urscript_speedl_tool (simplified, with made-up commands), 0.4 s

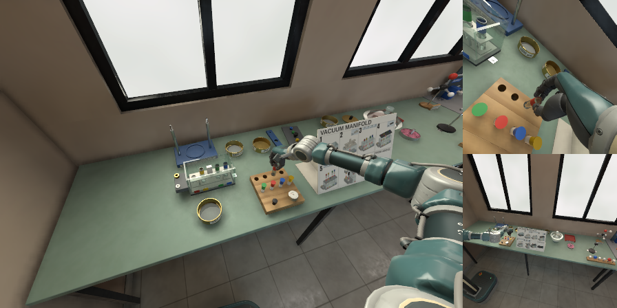R 201 605 508, -1 100 -1, -37 0 93, 12, tips 15 33 124, 24 61 125, 6 60 125, -10 40 64, -21 39 58. Base. Head -12 46. Camera 703, 0 72 69, 100 0 0

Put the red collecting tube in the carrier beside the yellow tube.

speedl(in_tool([0.012, 0.004, -0.095, -0.03, -0.01, 0.00]), a=5)
rq_move(255)
set_thumb([0.000, -0.003, 0.001])
set_index([0.000, -0.004, -0.003])
set_middle([-0.001, -0.002, -0.002])
set_ring([0.000, 0.000, -0.006])
set_little([-0.001, 0.000, -0.006])
set_base([0.000, 0.000, 0.000])
set_head([0.00, 0.00])
